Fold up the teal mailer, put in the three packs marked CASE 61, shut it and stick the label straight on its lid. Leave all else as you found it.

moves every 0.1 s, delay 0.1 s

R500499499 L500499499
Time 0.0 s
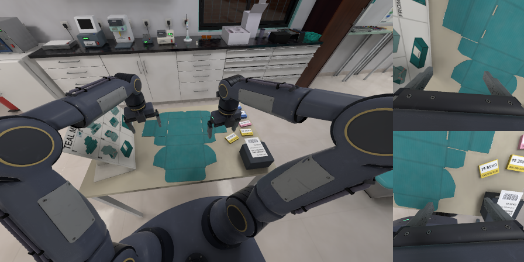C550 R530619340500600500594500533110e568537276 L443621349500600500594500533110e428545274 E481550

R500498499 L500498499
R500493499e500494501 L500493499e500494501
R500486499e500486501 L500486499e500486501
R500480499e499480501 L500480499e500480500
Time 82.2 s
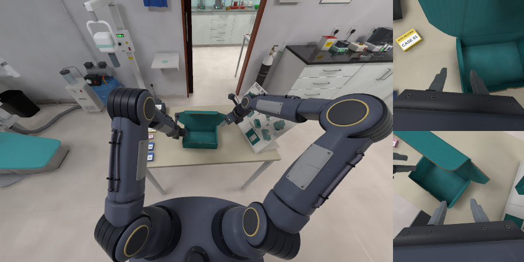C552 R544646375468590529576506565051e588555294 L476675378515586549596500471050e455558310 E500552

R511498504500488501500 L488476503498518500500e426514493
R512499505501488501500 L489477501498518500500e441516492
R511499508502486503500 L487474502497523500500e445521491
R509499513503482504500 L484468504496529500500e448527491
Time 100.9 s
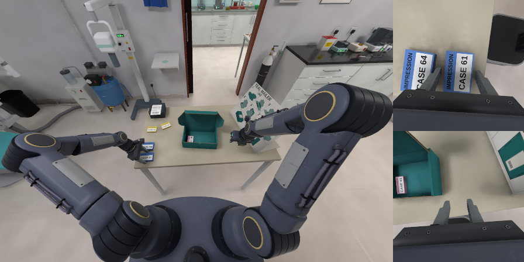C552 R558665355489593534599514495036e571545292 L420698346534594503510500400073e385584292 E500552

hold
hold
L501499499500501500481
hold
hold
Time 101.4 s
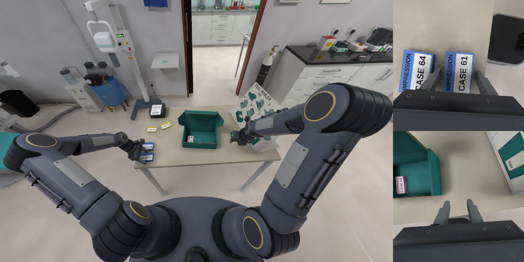C552 R558665355489593534599514495036e571545292 L420698346534594503509500400073e385585293 E500552

hold
hold
hold
hold
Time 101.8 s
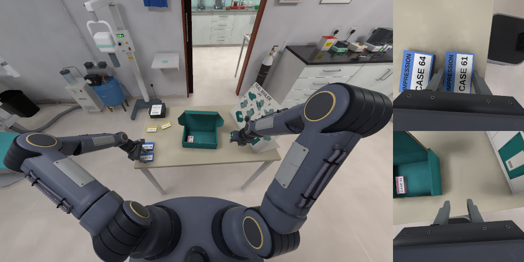C552 R558665355489593534599514495036e571545292 L420698346534594503509500400057e385585293 E500552

hold
L500476500
L501452500
L504442500501498500500
L511446502500496500500
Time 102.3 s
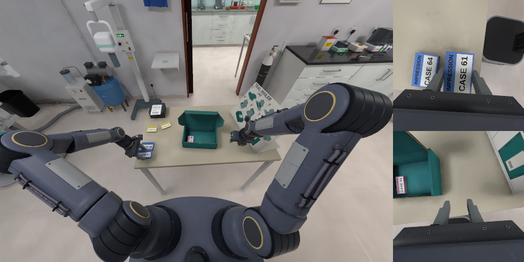C552 R558665355489593534599514495036e571545292 L420685346534594503510500400057e387578289 E500552

L529460509500489500500
L548476515500482500500
L560488518500477500500
L563496519500476500500
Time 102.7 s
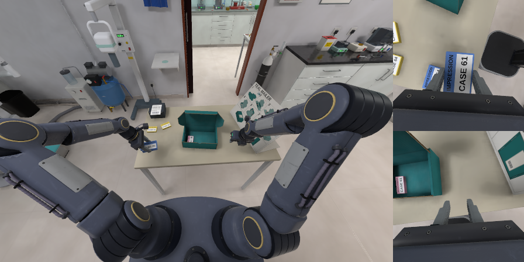C552 R558665355489593534599514495036e571545292 L435670351533594510529500404057e395565287 E500552

L564499519500475500500
L564499518500475500500
L564499519500475499500
L563499519500475499500
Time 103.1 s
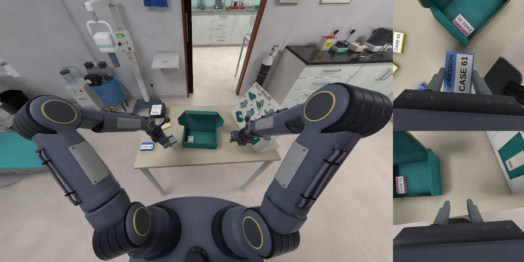C552 R558665355489593534599514495036e571545292 L462670359527594521562500421057e414558300 E500552

L563499518500475500500
L564498518501475500500
L563498518501476500500
L561499517500476500500
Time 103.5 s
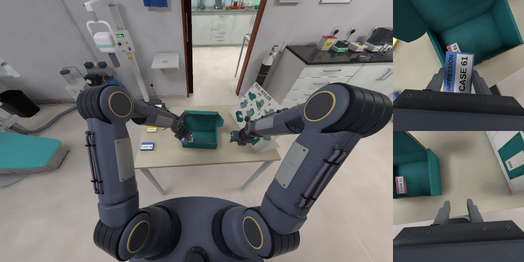C552 R558665355489593534599514495036e570545292 L489670368517594529586500449057e446555308 E500552

L558503516500477500500
L553508514501479500500
L547512513501481500500
L541512511500484499500
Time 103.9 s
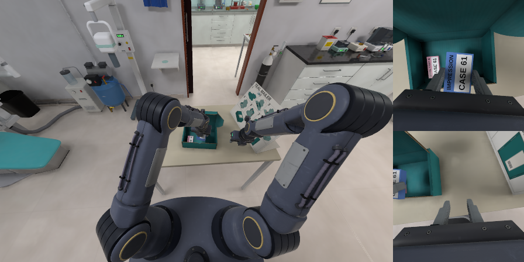C552 R558665355489593534599514495036e570545292 L513673375506594533598500480057e477561307 E500552

L524507506500490499500
L508502501
hold
hold
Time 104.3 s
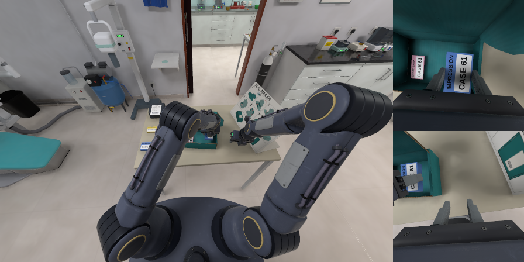C552 R558665355489593534599514495036e570545292 L522676377502594534600500493057e490568307 E500552

hold
hold
L498499499
hold
L498499499
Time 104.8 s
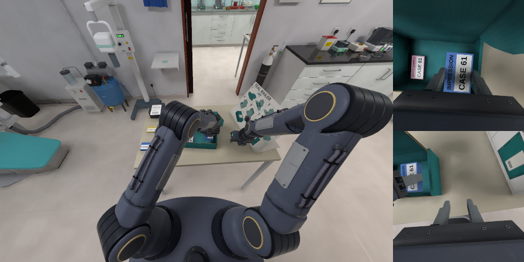C552 R558665355489593534599514495036e570545292 L522676377503594534600500493057e490568307 E500552

hold
hold
L499515500500499500500
L500532501
L499540501
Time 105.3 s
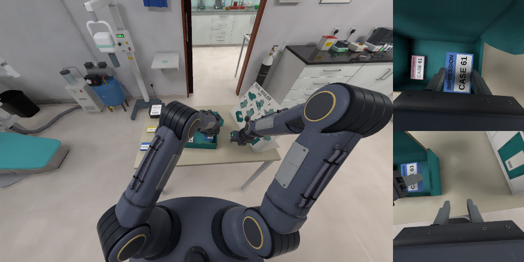C552 R558665355489593534599514495036e570545292 L522678378503594534600500493057e490570308 E500552

L499538500
L499529498
L500519498
L499508499
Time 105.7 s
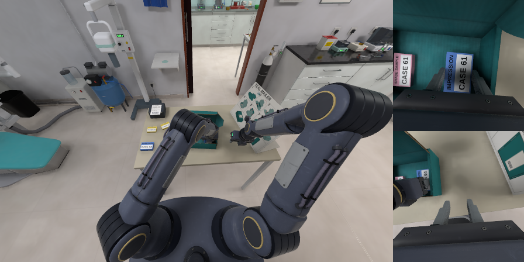C552 R558666355489593534599514495036e570545292 L522694378502594534600500493057e495581312 E500552

hold
hold
L499499500500500500500
hold
hold
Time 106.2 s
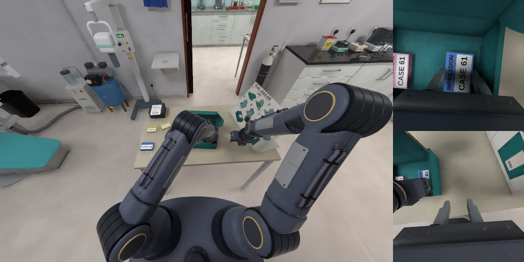C552 R558666355489593534599514495036e570545292 L522696378502594534600500493057e495582312 E500552

hold
hold
L499499498500500500509
hold
hold
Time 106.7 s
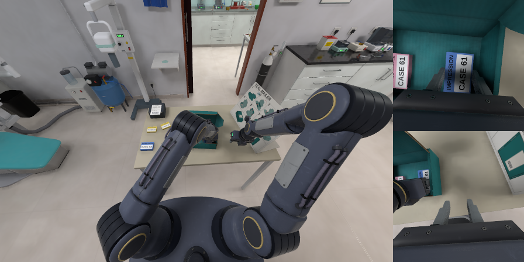C552 R558665355489593534599514495036e570545292 L522696378502594534600500493057e495582312 E500552

hold
hold
hold
L499493498
L499475494
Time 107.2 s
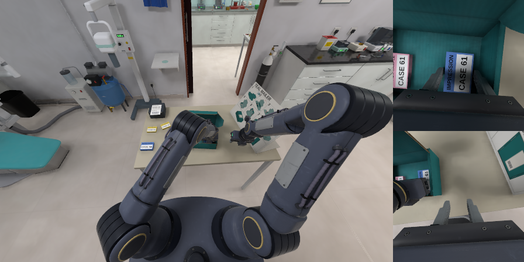C552 R558665355489593534599514495036e570545292 L522696378502594534600500493066e495582312 E500552

L499456489
L498445482
L498448479
L498470486
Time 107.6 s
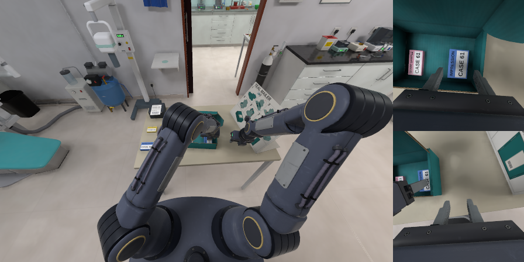C552 R558665355489593534599514495036e570545292 L521677372503594535600500493066e492568306 E500552

hold
hold
hold
L474498501500504500503
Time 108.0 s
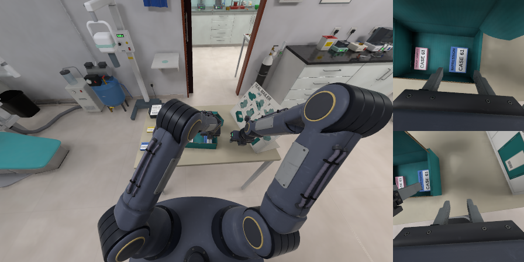C552 R558666355489593534599514495036e570545292 L521672370502594534600500493066e490563302 E500552

L448497502501509499500
L435497503501511499500
L437497502501511499500
L437497503501511499500
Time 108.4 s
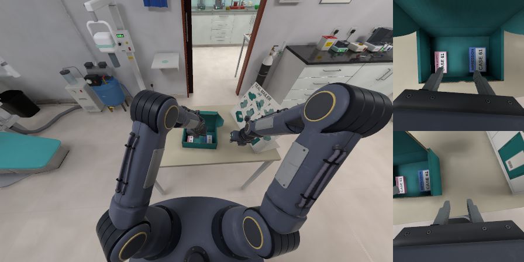C552 R558665355489593534599514495036e570545292 L501671372507593535598499481069e476558305 E500552

L437497502501511499500
L438497502501511499500
L438497502502511500500
L439497503502511500500
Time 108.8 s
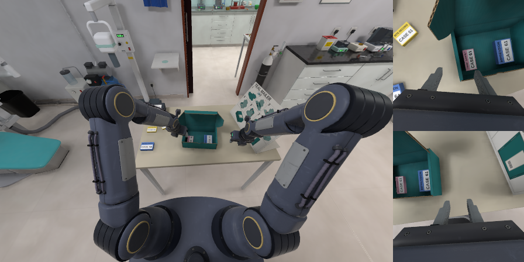C552 R558665355489593534599514495036e571545292 L474670373515593534594498465069e448555308 E500552

L441498506501512499500
L446502518501515499500
L452506532502519499500
L466511543502521498500
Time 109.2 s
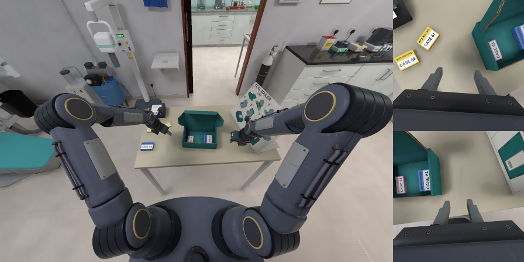C552 R558665355489593534599514495036e571545292 L450670380523592533584499446069e419561306 E500552

L474513551503523498500
L481513548503521499500
L484511543503519499500
L488514538503517499500
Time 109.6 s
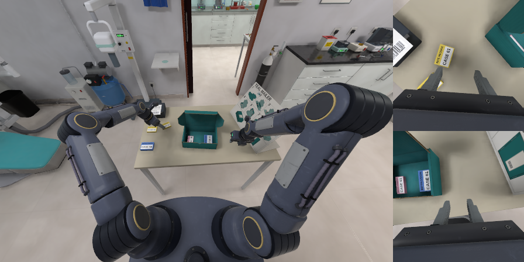C552 R558665355489593534599514495036e571545292 L439676400535590526562498422069e406585314 E500552

L493524532502513500500
L498527524502509500500
L501515512
hold
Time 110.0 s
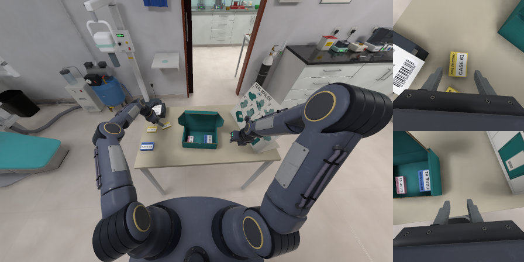C552 R558665355489593534599514495036e571545291 L436686412541589521548499412069e413608324 E500552

hold
hold
hold
hold
L502498499
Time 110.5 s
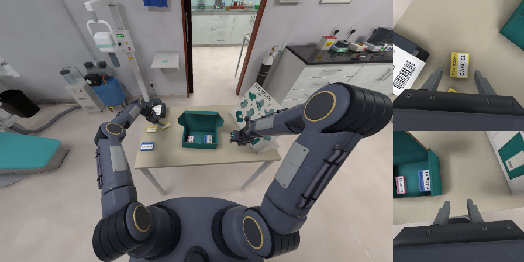C552 R558665355489593534599514495036e571545292 L436686413540589522548500412069e414609325 E500552

hold
hold
hold
L507514501
